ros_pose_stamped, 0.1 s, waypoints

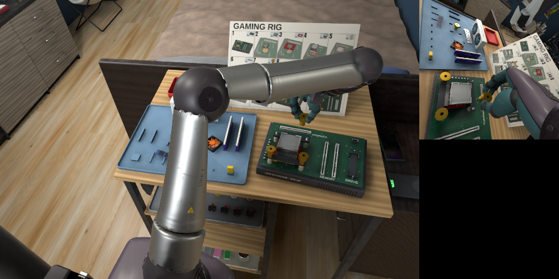R 548 -183 175, 2 -3 -100, 53 85 -2, 16, tips 15 30 124, 24 60 125, 7 62 125, -10 43 55, -22 41 51. Base. Camera -109 -193 774, 62 28 -73, 33 -94 -8
pose: {position: {x: 0.5478, y: -0.1826, z: 0.1755}, orientation: {x: 0.276, y: 0.961, z: -0.013, w: 0.017}}
gripper: {position: 0.0161}
thumb: {thumb_x: 0.0152, thumb_y: 0.0297, thumb_z: 0.1239}
index: {index_x: 0.0239, index_y: 0.0596, index_z: 0.1252}
middle: {middle_x: 0.0068, middle_y: 0.0620, middle_z: 0.1252}
ring: {ring_x: -0.0101, ring_y: 0.0434, ring_z: 0.0555}
little: {little_x: -0.0218, little_y: 0.0414, little_z: 0.0507}
base: {forward: 0.0000, left: 0.0000, turn_left: 0.000}

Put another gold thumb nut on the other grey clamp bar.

pose: {position: {x: 0.5535, y: -0.2044, z: 0.1367}, orientation: {x: 0.268, y: 0.963, z: -0.013, w: 0.018}}
gripper: {position: 0.0013}
thumb: {thumb_x: 0.0169, thumb_y: 0.0459, thumb_z: 0.1192}
index: {index_x: 0.0228, index_y: 0.0519, index_z: 0.1231}
middle: {middle_x: 0.0063, middle_y: 0.0539, middle_z: 0.1221}
ring: {ring_x: -0.0102, ring_y: 0.0437, ring_z: 0.0553}
little: {little_x: -0.0214, little_y: 0.0414, little_z: 0.0507}
base: {forward: -0.0001, left: -0.0003, turn_left: -0.001}
